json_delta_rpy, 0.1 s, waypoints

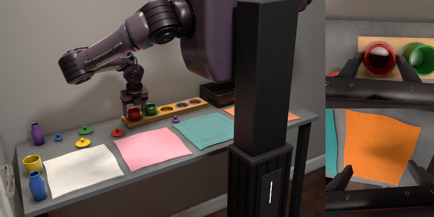R 260 -342 154, 0 5 -100, 22 -97 -5, 110. L 485 181 55, 35 -2 -94, -8 -100 -1, 72. Base. Camera -757 625 646, 83 -39 -41, -45 -89 -7

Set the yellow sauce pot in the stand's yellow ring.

{"right": {"position": {"x": -0.2, "y": 0.8, "z": 0.3}, "rotation": {"roll": 0.3, "pitch": -0.3, "yaw": 0.4}}, "left": {"position": {"x": 0.0, "y": 0.0, "z": 2.0}}, "base": {"forward": -0.3, "left": 0.1, "turn_left": 0.0}}
